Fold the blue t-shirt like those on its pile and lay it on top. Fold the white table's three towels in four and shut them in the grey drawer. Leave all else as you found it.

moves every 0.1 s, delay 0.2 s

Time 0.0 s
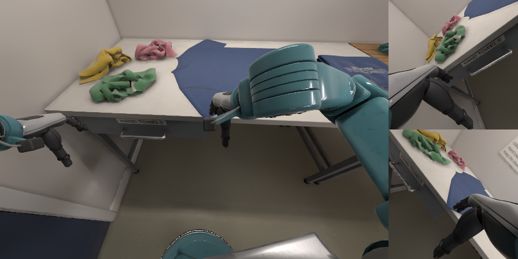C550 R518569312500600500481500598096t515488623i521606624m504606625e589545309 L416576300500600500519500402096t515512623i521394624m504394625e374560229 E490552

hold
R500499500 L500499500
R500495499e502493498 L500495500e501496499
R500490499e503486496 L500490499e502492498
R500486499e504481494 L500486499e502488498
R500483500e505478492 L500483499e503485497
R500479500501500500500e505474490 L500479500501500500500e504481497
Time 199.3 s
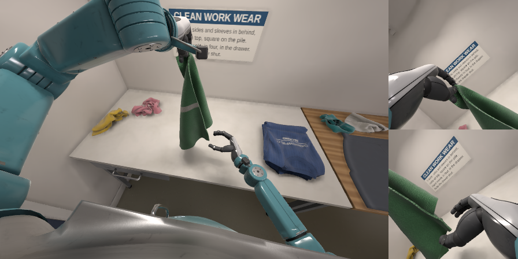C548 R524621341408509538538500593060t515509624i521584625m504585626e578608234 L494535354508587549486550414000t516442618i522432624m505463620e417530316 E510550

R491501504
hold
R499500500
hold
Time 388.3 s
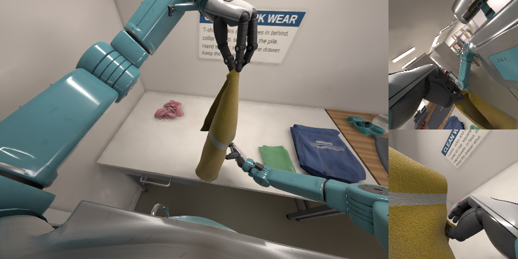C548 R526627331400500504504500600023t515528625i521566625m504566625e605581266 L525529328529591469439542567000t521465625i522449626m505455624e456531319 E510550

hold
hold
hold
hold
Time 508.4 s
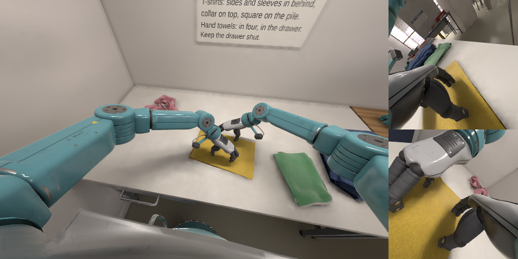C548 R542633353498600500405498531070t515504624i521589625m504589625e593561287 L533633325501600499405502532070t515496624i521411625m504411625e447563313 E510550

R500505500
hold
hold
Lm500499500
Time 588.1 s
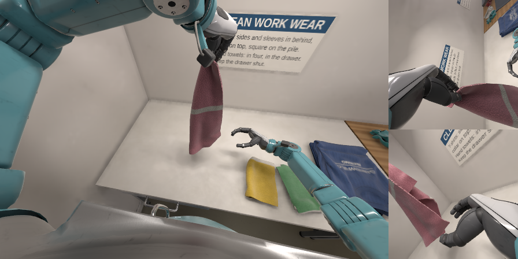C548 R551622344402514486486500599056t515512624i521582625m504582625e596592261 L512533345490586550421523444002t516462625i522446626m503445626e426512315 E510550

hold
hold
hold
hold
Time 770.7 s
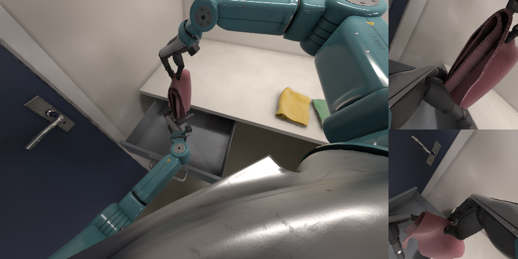C556 R481573359500600500406500534003t515530625i521548625m503548626e574526334 L485616352540521589591500459095t515508624i521398626m504398626e448601242 E475558

R500500500500504500500 L493497485
R500500500500504500500 L493497487
R500500500500504499500 L493497488
R500500500500504499500 L494497490
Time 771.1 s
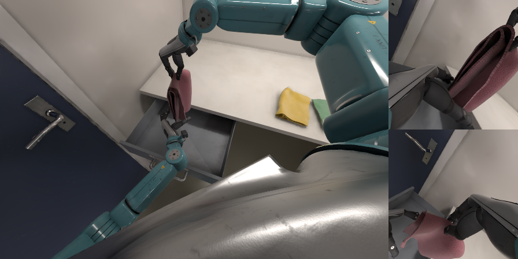C556 R481573359500600500408500539003t514530625i521548625m503549626e574525334 L482615346540521589591500459095t515508624i521398626m504398626e443603236 E475558

R500500500500505500500 L494499491
R500500500500507500500 L495499492
R500499500500509500500 L495498493
R500499500500509500500 L495498493
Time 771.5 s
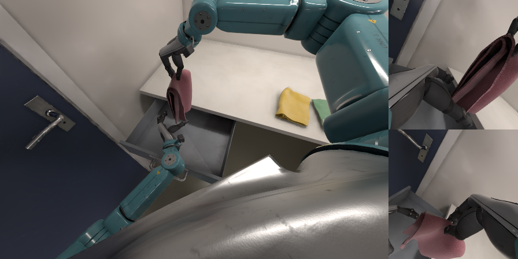C556 R481573359500600500411500546003t514530625i521548625m503549626e574525334 L479614341540521589591500459095t515508624i521398626m504398626e440604232 E475558

R500500500500509500500e497494500 L496499493
R500500500500509500500 L496499493
R500499500500509500500 L496499494
R500500500500509500500 L495499494
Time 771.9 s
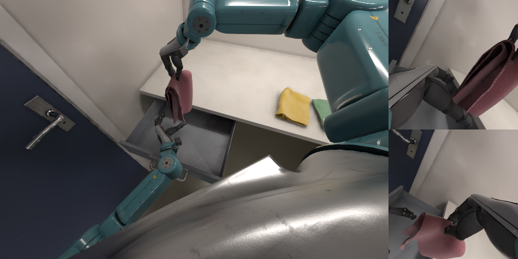C556 R481573359500600500418500558003t513530625i521547625m503549626e574524334 L477613338540521589591500459095t515508624i521398626m504398626e437605229 E475558

R500500500500509500500 L496499495
R500500500500509500500 L496499495
R500500500500509500500 L496499495
R500500499500509499500 L496499495e494499497
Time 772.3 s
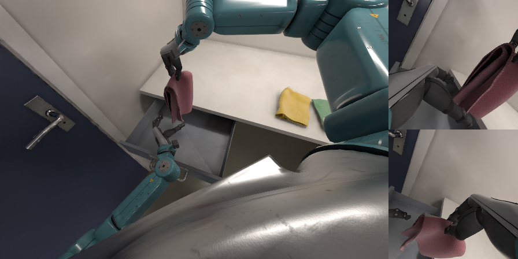C556 R481573359500600500427499568003t513530625i521547625m503549626e573523334 L475613336540521589591500459095t515508624i521398626m504398626e435605226 E475558

R500499499500509499500 L497499495e494499498
R500499500500509500500 L497499496
R500500500500509500500 L497500497
R500500500500509500500 L497499498
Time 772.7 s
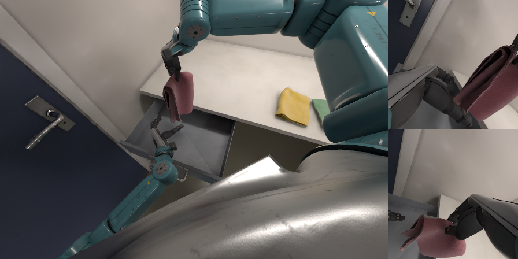C556 R481573359500600500437500577003t512530625i521547625m503549627e571522334 L474612334540521589591500459095t515508624i521398626m504398626e433605225 E475558

R500500500500509500500 L497499498
R500500500500509500500 L497499498
R500500500500509500500 L498500499
R500500500500507500500 L498500500
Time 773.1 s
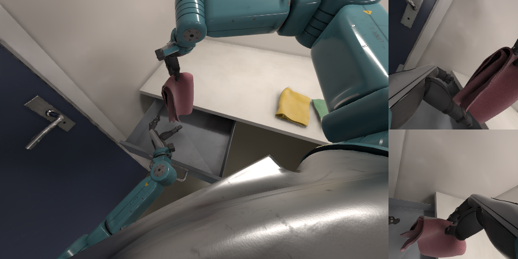C556 R481573359500600500447500585003t512530625i521547625m503549627e569521335 L472612332540521589591500459095t515508624i521398626m504398626e432605224 E475558

R500500500499505500500
hold
R500500500500501499500
hold
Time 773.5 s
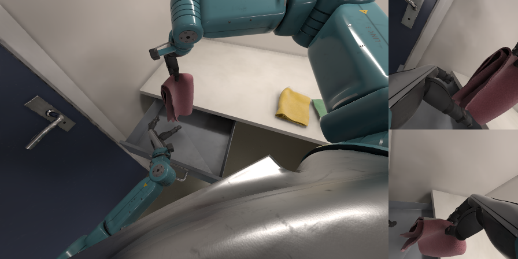C556 R481573359500600500455500590003t511530625i521547624m503549627e567521335 L472612332540521589591500459095t515508624i521398626m504398626e431605223 E475558

R500500500500500500500
hold
hold
hold
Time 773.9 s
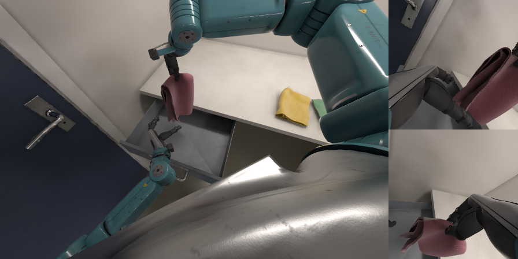C556 R481573359500600500456500590003t511530625i521547624m503549627e566521335 L472612332540521589591500459095t515508624i521398626m504398626e431605223 E475558

hold
hold
hold
hold
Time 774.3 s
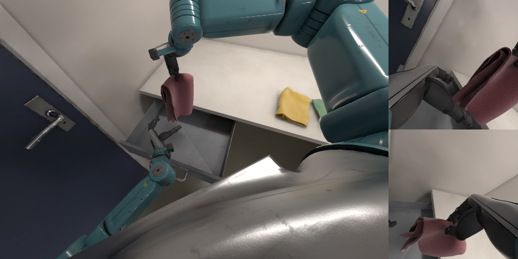C556 R481573359500600500456500590003t511530625i521547624m503549627e566521335 L472612332540521589591500459095t515508624i521398626m504398626e431605223 E475558

hold
hold
hold
hold
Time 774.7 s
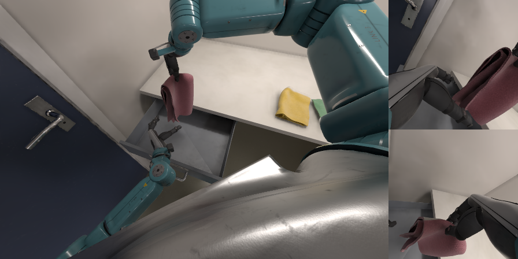C556 R481573359500600500456500590003t511530625i521547624m503549627e566521335 L472612332540521589591500459095t515508624i521398626m504398626e431605223 E475558

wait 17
L501501503
L503502508
L506503513
L508504516
L508504517
L507505518
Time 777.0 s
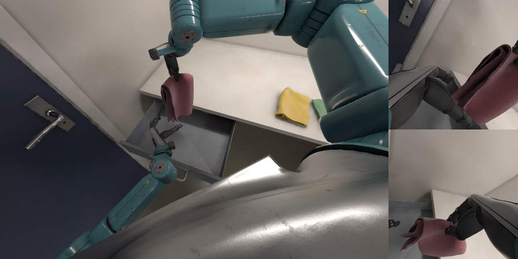C556 R481573359500600500456500590003t511530625i521547624m503549627e566521335 L473613335540521589591500459095t515508624i521398626m504398626e433605226 E475558

L508505518
L508504518
L508505517e509495517
L507505516e508494517
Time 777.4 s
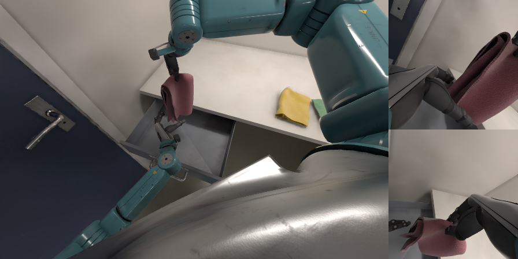C556 R481573359500600500456500590003t511530625i521547624m503549627e566521335 L476615343540521589591500459095t515508624i521398626m504398626e438604232 E475558

L506504514e506494515
L505502510e504495512
L502501505e501497507
hold
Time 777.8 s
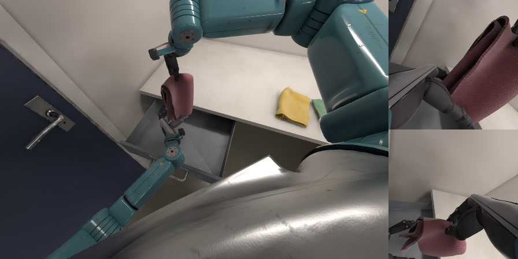C556 R481573359500600500456500590003t511530625i521547624m503549627e566521335 L479617350540520589591500459095t515508624i521398626m504398626e442602239 E475558

hold
hold
Lt500495500i500502500m500504500
hold
Li500503500
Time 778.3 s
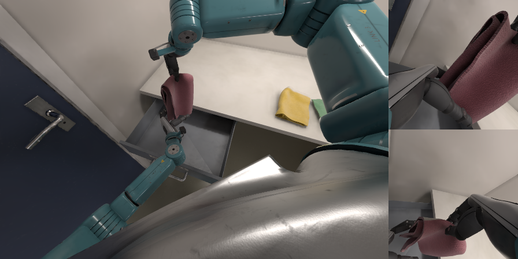C556 R481573359500600500456500590003t511530625i521547624m503549627e566521335 L480617351540521589591500459095t515508624i521398626m504398626e442601241 E475558

Lt500496500i500504500m500504500
Lt500495500m500504500
Lt500495500i500503500m500504500
Lt500495500i500503500m500504500
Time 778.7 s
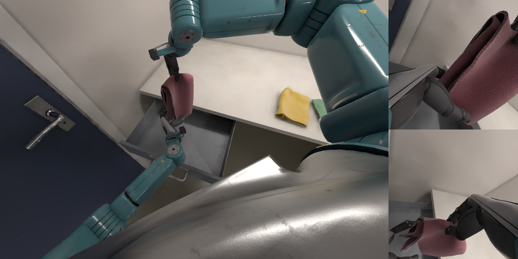C556 R481573359500600500456500590003t511530625i521547624m503549627e566521335 L480617351540521589591500459084t515502624i521403626m504403626e442601241 E475558

Lt500495500m500504500
Lt500495500i500503500m500504500
Lt500495500i500503500m500505500
Lt500496500m500505500
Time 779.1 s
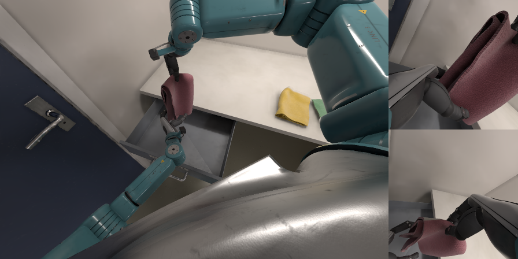C556 R481573359500600500456500590003t511530625i521547624m503549627e566521335 L480617351540521589591500459074t515496624i521407626m505408626e442601241 E475558

Lt500496500i500503500m500505500
Lt500496500i500503500m500505500
Lt500496500m500505500
Lt500496500i500503500m500505500
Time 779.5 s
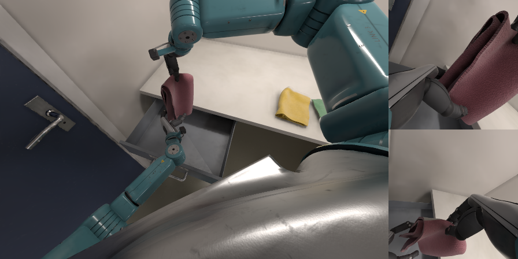C556 R481573359500600500456500590003t511530625i521547624m503549627e566521335 L480617351540521589591500459065t515491624i521410626m505413626e442601241 E475558

Lt500496500m500505500
Li500503500m500505500
Lt500497500i500503500m500506500
Lt500497500m499506500
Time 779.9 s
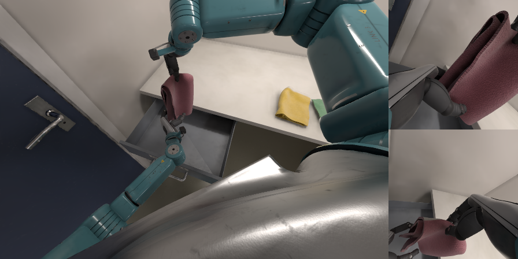C556 R481573359500600500456500590003t511530625i521547624m503549627e566521335 L480617351540521589591500459055t515487624i521413626m505419626e442601241 E475558

Lt500497500i500503500m499506500
Lt500496500i500504500m500506500
Lm500506500
Lt500496500i500504500m500506500
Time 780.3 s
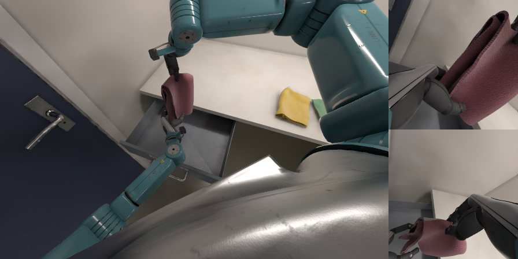C556 R481573359500600500456500590003t511530625i521547624m503549627e566521335 L480617351540521589591500459047t515483624i521416626m504426626e442601241 E475558

Lt500496500i500505500m500506500
Lt500496500m500506500
Lt500496500i500505500m500506500
Lt500496500i500506500m500506500
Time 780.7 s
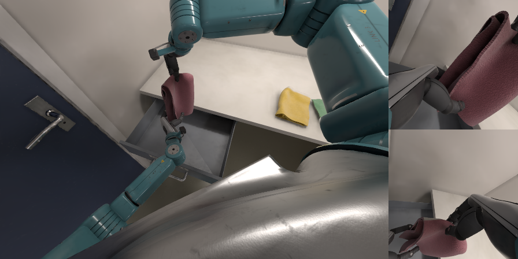C556 R481573359500600500456500590003t511530625i521547624m503549627e566521335 L480617351540521589591500459037t515479624i521422626m504434626e442601241 E475558

Lt500496500i500506500m500506500
Lt500496500i500507500m500506500
Lt500495500i501507500m500506500
Lt500495500i501507500m500506500
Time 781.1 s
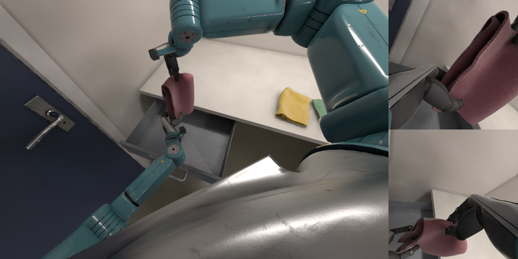C556 R481573359500600500456500590003t511530625i521547624m503549627e566521335 L480617351540521589591500459026t515475625i521428626m504441626e442601241 E475558

Lt500495499i500507499m500507499
Lt499494500i500507500m500507499
Lt499494500i500506500m500507499
Li500505500m500506499
